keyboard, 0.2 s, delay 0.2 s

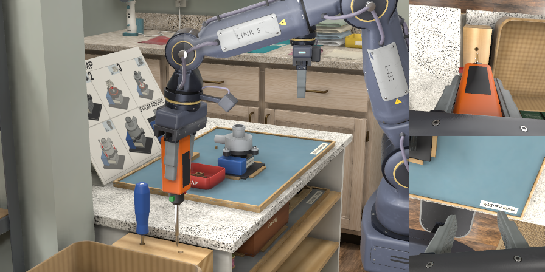R 247 365 1717, 0 100 0, 16 0 99, 56. L -51 398 1188, -9 100 4, -47 0 -88, 42. Base. Camera 546, 0 27 96, 100 1 0

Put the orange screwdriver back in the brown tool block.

L> d4 f5 s1 x10
